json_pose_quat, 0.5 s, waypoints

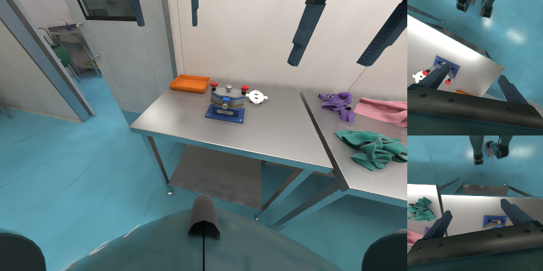R 359 -210 372, 0 0 -100, 0 100 0, 110. L 507 81 409, 0 0 -100, 0 100 0, 110. Base. Head 0 45. Camera 111 0 437, 71 0 -70, 0 -100 0
{"right": {"position": [0.359, -0.210, 0.372], "rotation": [0.001, 0.000, 1.000, 0.000], "gripper": 0.110}, "left": {"position": [0.507, 0.081, 0.409], "rotation": [0.001, 0.000, 1.000, 0.000], "gripper": 0.110}, "base": [0.000, 0.000, 0.000], "head": [0.001, 0.780]}

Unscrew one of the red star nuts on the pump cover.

{"right": {"position": [0.360, -0.210, 0.372]}, "base": [0.124, -0.068, 0.059]}
